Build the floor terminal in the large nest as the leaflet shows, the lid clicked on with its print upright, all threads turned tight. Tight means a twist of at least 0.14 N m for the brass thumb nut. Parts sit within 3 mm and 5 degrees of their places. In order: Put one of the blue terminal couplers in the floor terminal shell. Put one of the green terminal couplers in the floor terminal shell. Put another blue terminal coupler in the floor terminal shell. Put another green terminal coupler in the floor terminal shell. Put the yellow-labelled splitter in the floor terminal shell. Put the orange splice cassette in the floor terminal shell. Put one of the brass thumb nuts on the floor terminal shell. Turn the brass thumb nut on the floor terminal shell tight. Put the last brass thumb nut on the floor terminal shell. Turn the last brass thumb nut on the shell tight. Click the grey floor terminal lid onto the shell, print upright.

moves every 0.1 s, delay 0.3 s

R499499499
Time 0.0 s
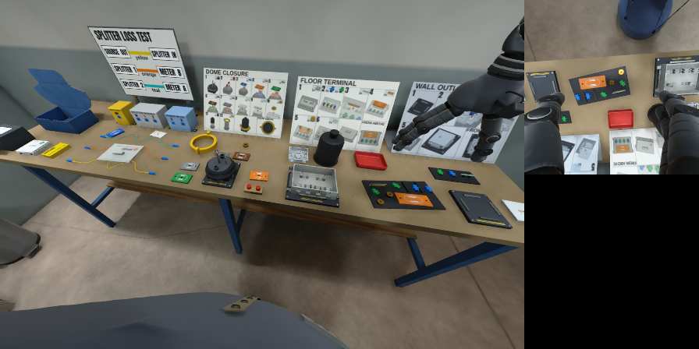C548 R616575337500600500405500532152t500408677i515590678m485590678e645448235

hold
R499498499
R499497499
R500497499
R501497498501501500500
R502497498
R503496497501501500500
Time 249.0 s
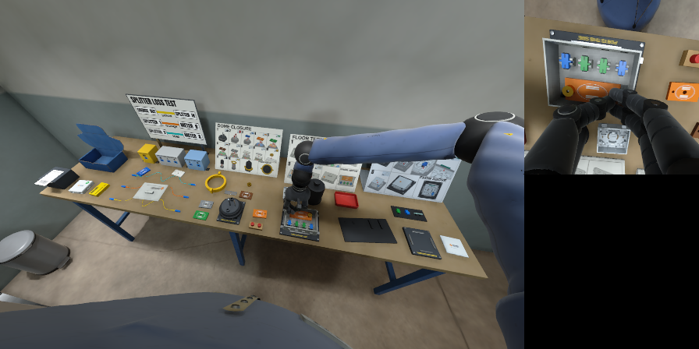C548 R540694362500600500400500505000t500494675i515505677m485507677e631563328

R498498501500451500500
R498499500500450500500
R497499500500450500500e492484505
R498499500500450500500
R498498500499450500500e491481505
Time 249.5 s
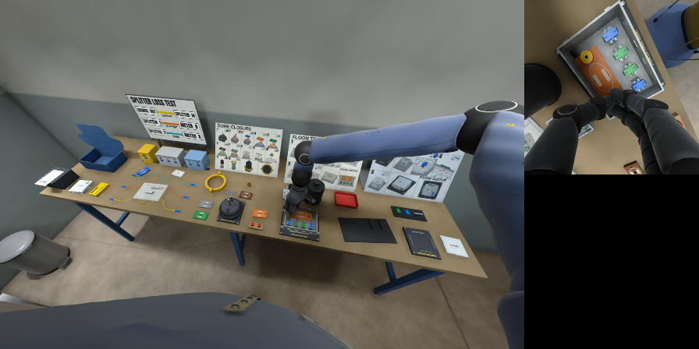C548 R540694363500600500433500426000t500494675i515506677m485507678e629558330

R498499499499450500500
R497499499500450500500t500498500
R498499499500450500500e491482504
R499498499500450500500i500501500
R498498498499450500500
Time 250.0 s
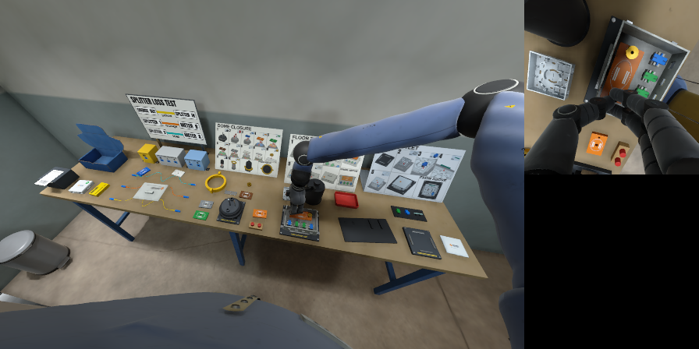C548 R539694363500600500519500402000t500494675i515506677m485507678e623548333

R498499498499450500500e488483504
R498499499499450500500
R499499499500450500500t500500501i500499500
R499498498500451501500e487482503
R499498498499450501500t500501500
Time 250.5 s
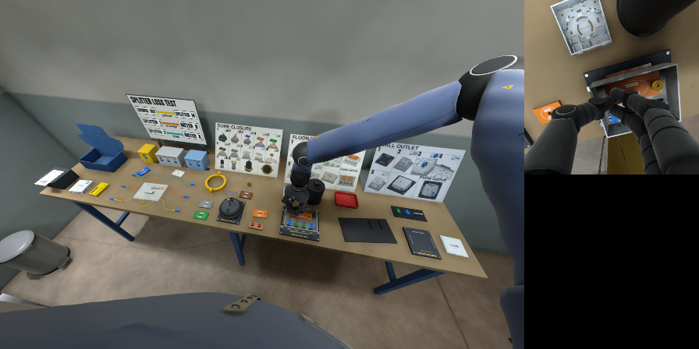C548 R539694363500600500591500458000t500492675i515506677m485507677e617538336

R500499498499450500500t500501500
R500499498500450500500
R500499498500451500500e483483503
R499503499500465500500t500501500i500498499e491498503
R498511499500485500500e509521501
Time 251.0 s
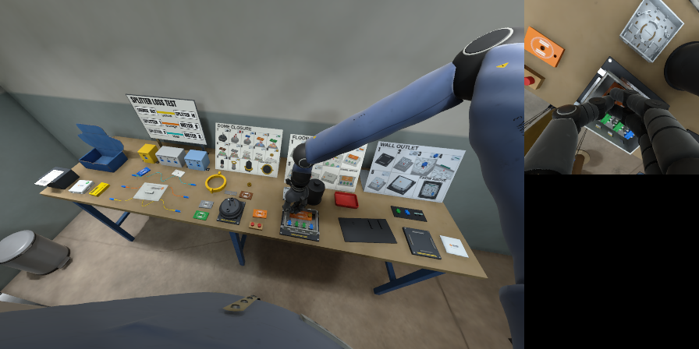C548 R539694362500600500588500547000t500493675i515506678m485507678e609528338

R499511499500512500500e525536497
R500506500500535500500t500502500i500498500m500498500e526534495
R499506500500547500500t500513495i500489496m500490496e520531496
R499506501500551500500t500523487i500482491m500482491
R498506501501551499500t500526484i500479489m500479489
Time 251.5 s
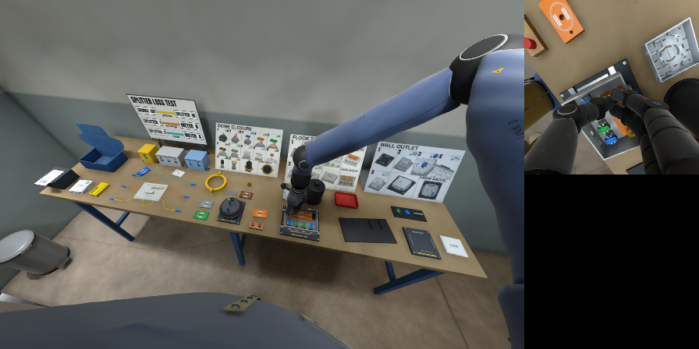C548 R539696362500600500573500569000t500494675i515506677m485507677e609531338

R499505501501551499500m500481490
R498505501501552499500t500520489i500484492m500484492
R498504501500552500500t500516492i500486494m500487494e510524496
R499504501500551500500t500513494i500489496m500490496
R499504501501551500500t500509496i500492497m500492497
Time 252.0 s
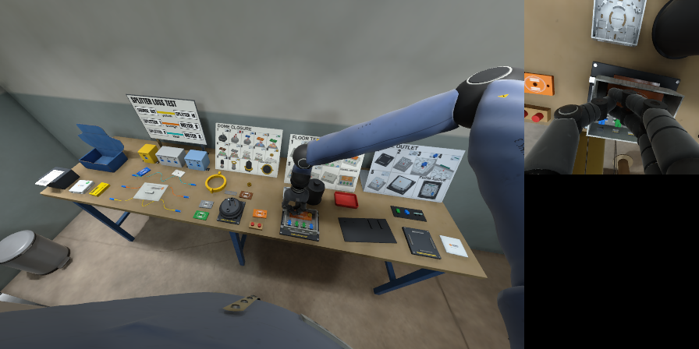C548 R539697363500600500599500484000t500496674i515503676m485504676e619543336

R499505501501551499500t500506498i500495498m500495498
R500505501500552499500t500502499i500497499m500498499e509523495
R500505501500552500500t500501500i500499500m500499500e509521495
R500505500501551500500e509521494
R501505499501551499500t500501500e510524493
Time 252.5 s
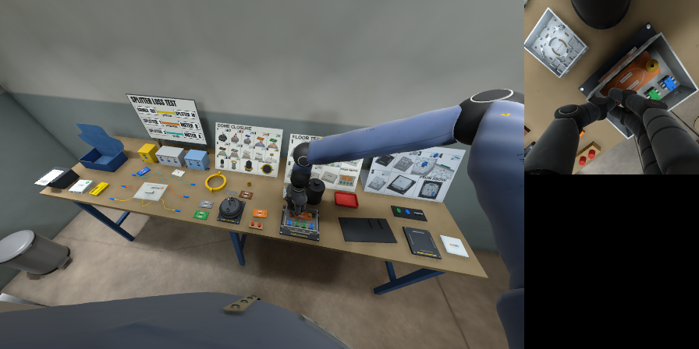C548 R539696363500600500546500411000t500496674i515504677m485505677e625553333

R500505499500550499500e508522494
R500505499500548500500e507521494
R500505498501547500500e503512497
R500505498501547499500e504509497
R500505498500549499500e504515496
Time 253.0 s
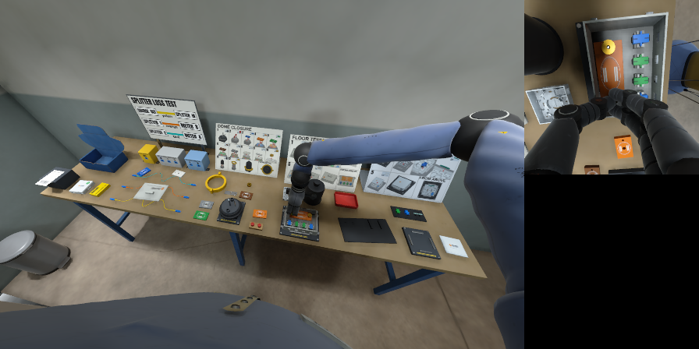C548 R540697364500600500457500410000t500495675i515505677m485506677e629563330

R500505498500551500500e506519494
R499505498500551500500
R499505498500551500500
R498505498500551500500
R498505497500549500500e503517495
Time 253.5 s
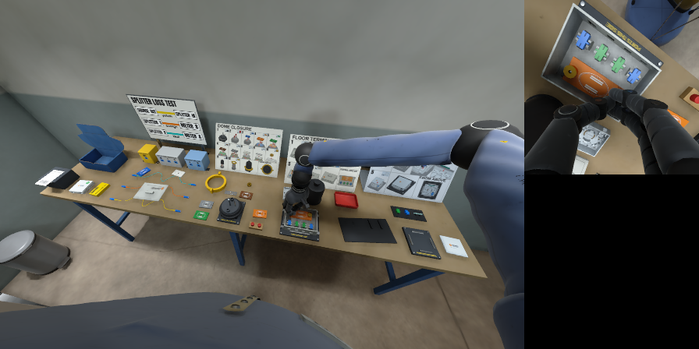C548 R540697363500600500403500477000t500495675i515504677m485506677e632568328

R498505497500549499500
R498505498500549499500
R497505498500549500500
R497505498501549500500e503517494
R497505498501549500500e502515495
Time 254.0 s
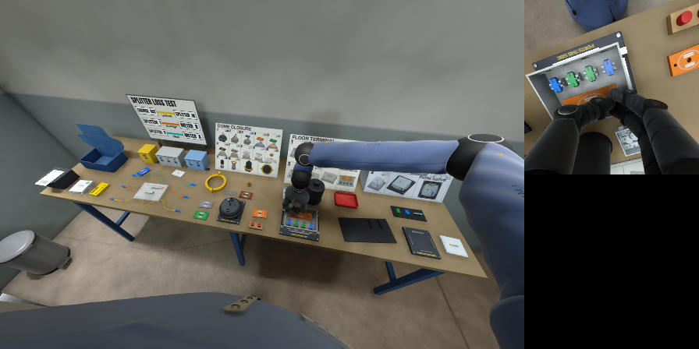C548 R540696363500600500422500563000t500495675i515504677m485505677e633576326

R497505498500549500500e502516495
R497505498500543500500
R497505499500525500500
hold
R497505498500502500500
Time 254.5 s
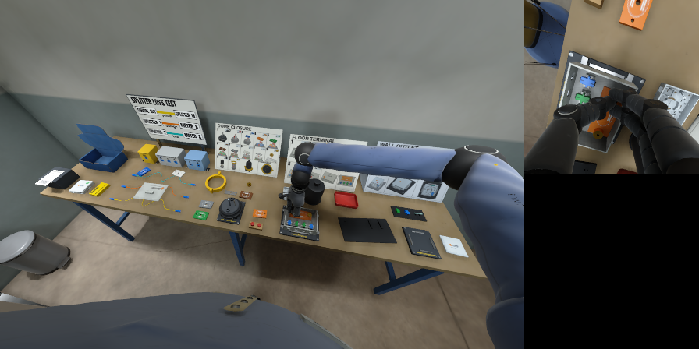C548 R540696362500600500499500600000t500495675i515504677m485505677e634583324

hold
hold
R498497499e501489502
R498491499500497500500e500475506
R498490499500480500500t500501500m500499500e499475506
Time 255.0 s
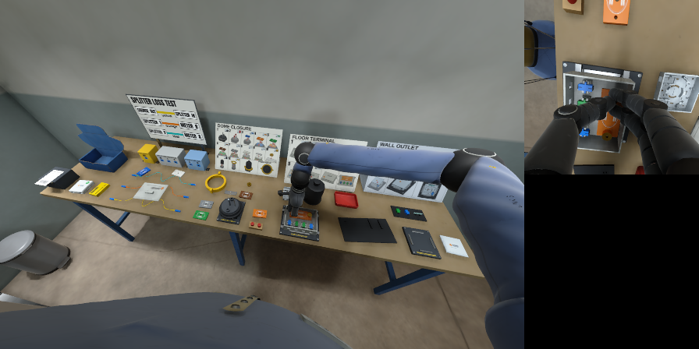C548 R539696362500600500513500599000t500495675i515504677m485505677e634585323

R499494498500462500500e501482503
R501498499500453500500t500502499m500498499e501486502
R501499500500452500500
R501499500499452500500
R500499501499451500500t500503499i500497499m500497499e498487503
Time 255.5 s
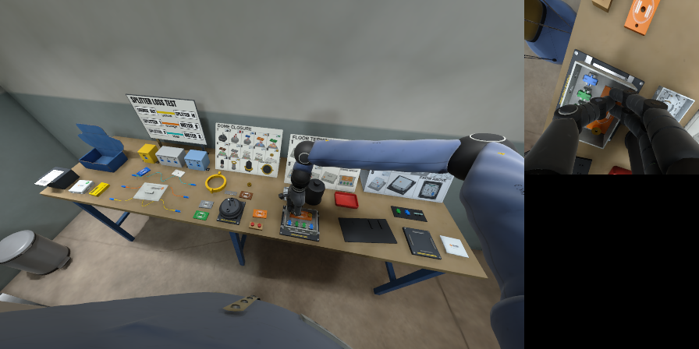C548 R539694361500600500475500597000t500494675i515505677m485506678e634575325

R500499501500451500500t500501500i500499500m500499500
R499498501500451500500t500499501i500499500m500501500e498486503
R499499500499451500500i500501500
R499498501500451500500t500498500e496484504
R499499500500452500500
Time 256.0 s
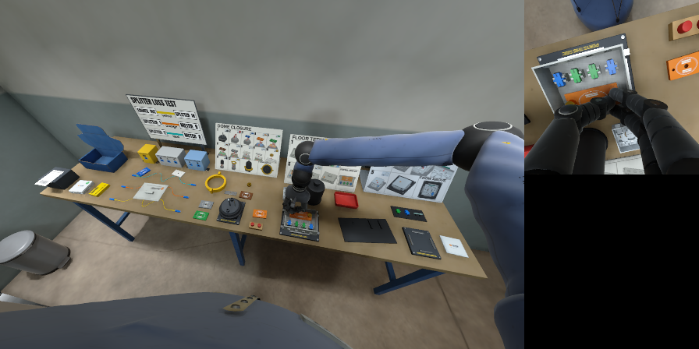C548 R540694362500600500408500540000t500494675i515505678m485506678e632568327

R498498501500454500500t500499500m500499500e497495502
R499499500499456500500t500501500i500499500
R499500500499456500500t500501500m500498500
R498499500500454500500m500499500
R497499500500452500500t500499500i500501500
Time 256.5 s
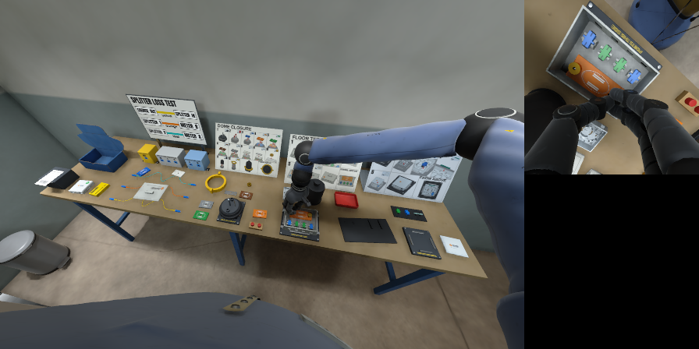C548 R540694363500600500411500454000t500494675i515506678m485506678e630561329

R498498500500450500500e492482505
R498499500500449500500
R498498500500449500500t500501500i500499500e491481505
R498499499499449500500t500501500
R498499499499449500500
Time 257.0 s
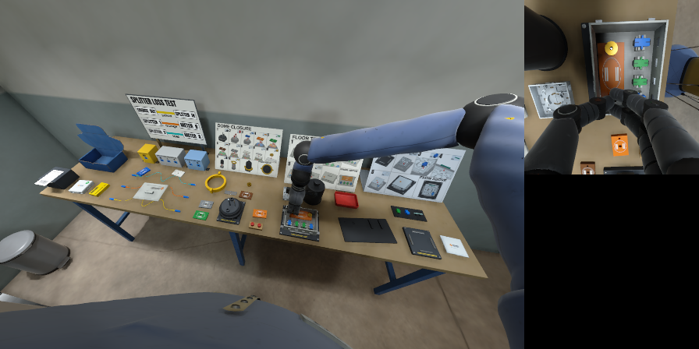C548 R540694363500600500480500402000t500493675i515506678m485506678e627554331

R498500498500449500500t500500501i500500499e490485504
R498498499500449500500t500499500
R498498498499449500500e489481504
R498498498499449501500t500501500i500499500
R499499498500449501500i500498500e489482503
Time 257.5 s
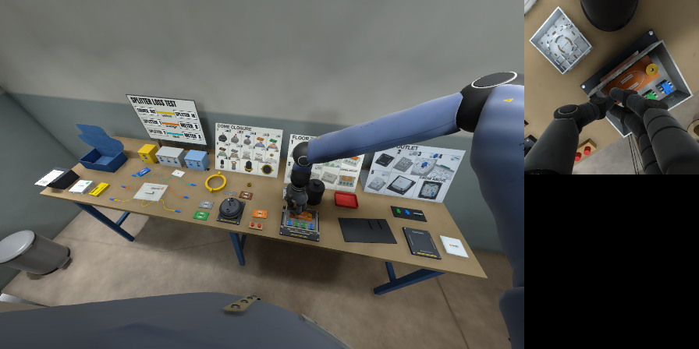C548 R539694363500600500568500427000t500493676i515506678m485506678e621544334

R500499498500449500500
R500498498500449500500t500499500i500499500
R499498498499449500500m500500499e484482504
R499499498499449500500
R499503499500463500500t500501500e491498503
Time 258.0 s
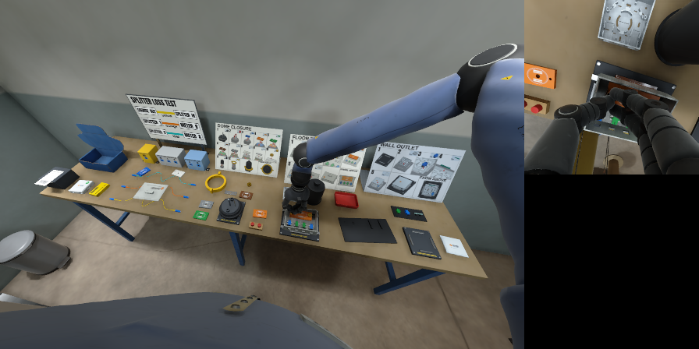C548 R539694362500600500599500513000t500494676i515506678m485506678e614534337

R499511499500483500500m500499500e509520500
R499511500500508500500e524536496
R499506500500532500500e523535495
R499506500500546500500t500506498i500495498m500495498
R499505501501551499500t500509496i500492497m500493497
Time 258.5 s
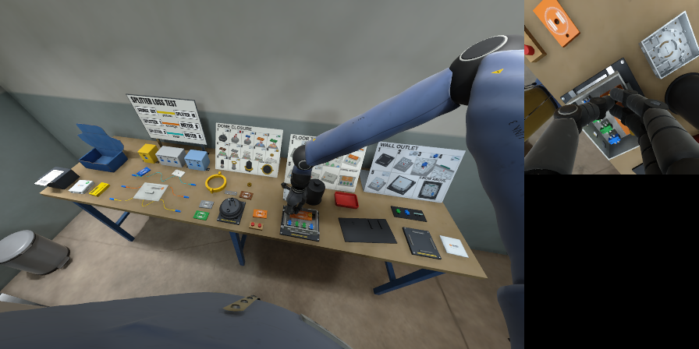C548 R539696362500600500574500567000t500494676i515506678m485507678e610531338

R499505501501552499500t500505499i500495499m500496499
R499505501500553499500t500503499i500497499m500498499
R499505500500553500500e512524497
R499505500501552500500
R499505500501552499500
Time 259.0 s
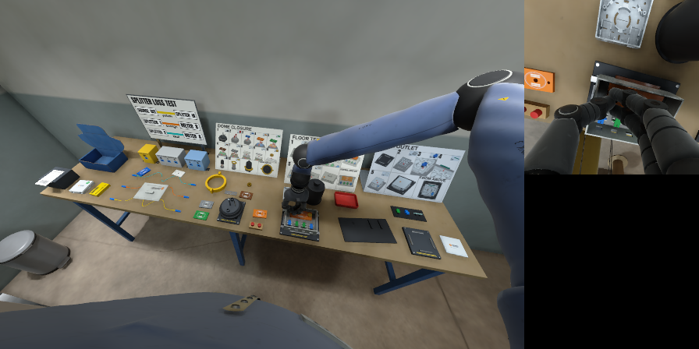C548 R539697363500600500599500489000t500495675i515505678m485506677e620544335

R500505500500553499500
R500505500500552500500e508523495
R500505500500552500500e508520495
R500505499500553500500
R500505499500552500500
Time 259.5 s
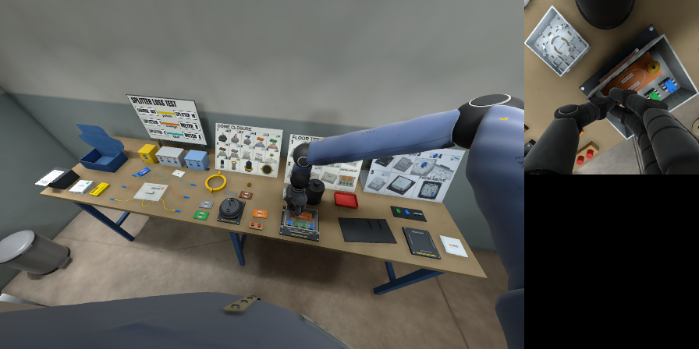C548 R539697363500600500549500413000t500495675i515505677m485506677e626555333

R500505499500551499500e508521494
R500505498500548499500e502510498
R500505498500546500500e503510497
R500505498500545500500e506514495
R500505498500547500500e506520494
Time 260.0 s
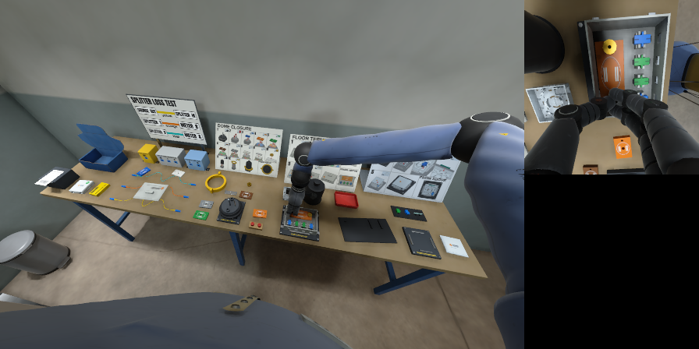C548 R540696364500600500458500409000t500495675i515505677m485506677e630564330

R499505497500549500500e505521494
R499505497500549500500e505520494
R499505497500549500500t500502499i500498499e505518494
R498504497500550500500i500497499m500497499
R498504497500550500500t500504499m500496499
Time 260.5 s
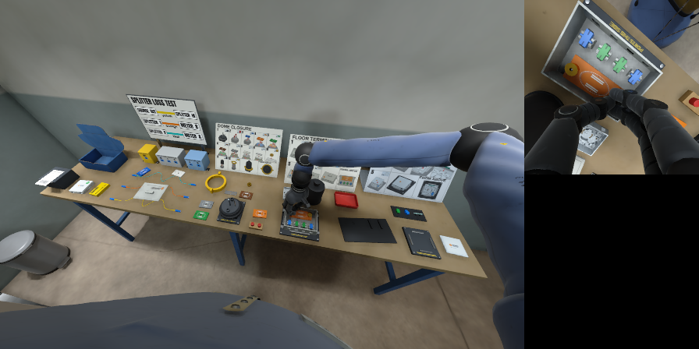C548 R540697363500600500404500472000t500495675i515505677m485506677e632569328

R498504497500550500500t500506498i500496498m500495498
R497504497500550500500i500495498e501516496
R497504497500550499500
R497504497500550500500
R496504498500550500500m500494498
